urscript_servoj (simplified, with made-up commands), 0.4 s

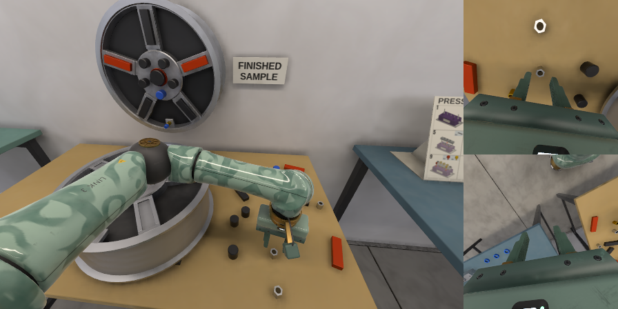R joints 115 84 -77 116 162 -147 94, 391 -421 282, 1 0 -100, 0 100 0, 50. L joints 95 15 -96 96 113 -99 116, 473 15 63, 0 0 -100, -6 100 0, 38. Torso joints 236. Base. Head 21 34. Camera 193 32 528, 77 30 -56, 37 -93 0
right: servoj([2.0076, 1.4630, -1.3356, 2.0246, 2.8286, -2.5587, 1.6368])
right: rq_move(139)
left: servoj([1.6616, 0.2590, -1.6803, 1.6730, 1.9660, -1.7365, 2.0202])
left: rq_move(166)
set_torso([0.236])
set_base([0.000, 0.000, 0.0000])
set_head([0.3740, 0.5992])

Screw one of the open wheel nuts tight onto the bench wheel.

right: servoj([2.0070, 1.4634, -1.3354, 2.0243, 2.8282, -2.5577, 1.6357])
left: servoj([1.6430, 0.2583, -1.6827, 1.6658, 1.9378, -1.7216, 2.0090])
set_base([0.000, 0.000, -0.0001])
set_head([0.3754, 0.6008])
